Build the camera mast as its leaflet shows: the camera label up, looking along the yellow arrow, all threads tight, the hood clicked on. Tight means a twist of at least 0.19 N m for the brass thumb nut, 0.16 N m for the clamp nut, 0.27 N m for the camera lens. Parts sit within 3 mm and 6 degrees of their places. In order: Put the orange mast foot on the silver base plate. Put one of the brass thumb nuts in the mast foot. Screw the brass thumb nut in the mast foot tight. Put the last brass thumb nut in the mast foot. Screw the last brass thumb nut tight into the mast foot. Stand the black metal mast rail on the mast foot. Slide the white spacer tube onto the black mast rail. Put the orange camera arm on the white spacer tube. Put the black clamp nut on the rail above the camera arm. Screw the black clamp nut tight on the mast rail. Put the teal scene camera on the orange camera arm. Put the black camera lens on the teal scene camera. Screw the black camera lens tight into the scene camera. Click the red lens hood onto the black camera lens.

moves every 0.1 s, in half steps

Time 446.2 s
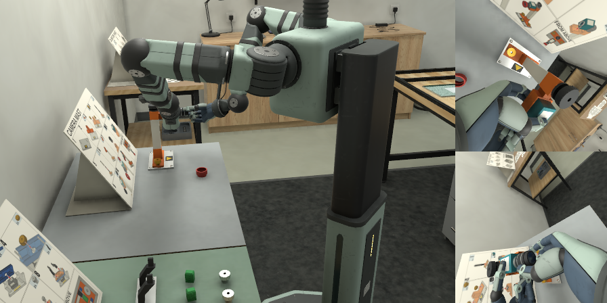C525 R457631622401495489489571569012t512522604i513557605m505536559r491534553e525555640 L443632619496501600504400501033t512486604i520441605m504440605r492463547e445559519

R506500499410496490500r500500498
R506496497400494490500
R504496500400492490500t503515496m500500497r500500498
R504496500398492490500
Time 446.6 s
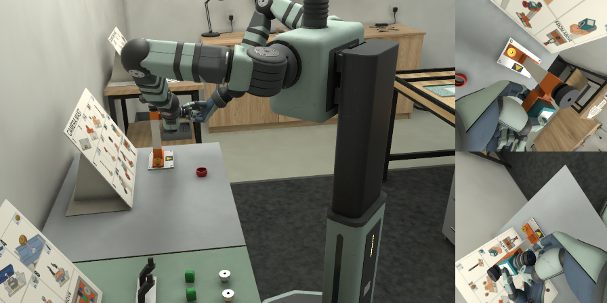C525 R457631622401495489494600506012t511522604i514557605m505536556r492534551e534547648 L444632619496501600504400501033t512486604i520441605m504440605r492463547e445559519

R504496500398494490500t504515496i501486496r500501498
R504496500398494490500
R504496498398492490500m500501499r500501498
R502498500396492490500
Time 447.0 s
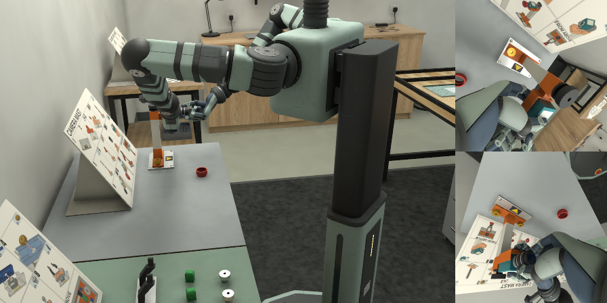C525 R457630622401495489503576436013t513522605i513557605m505537554r491535549e546559660 L444632619496501600504400501033t512486604i520441605m504440605r492463547e445559519

R502498500398494490500
R504498500400494490500
R504498502420494491500t501513497i501489497r500501499
R504500502457498497500t501511497i501490497
